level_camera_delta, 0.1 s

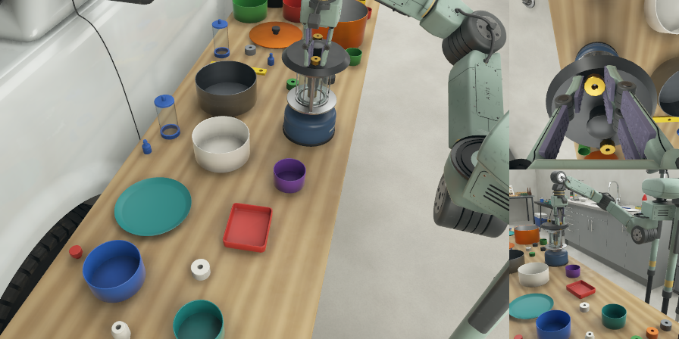R 144 564 943, 0 100 0, -95 0 33, 24. Base. Camera 847, -1 71 70, 100 1 0

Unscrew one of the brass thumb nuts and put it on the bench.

R500500500500440500497 B500500500
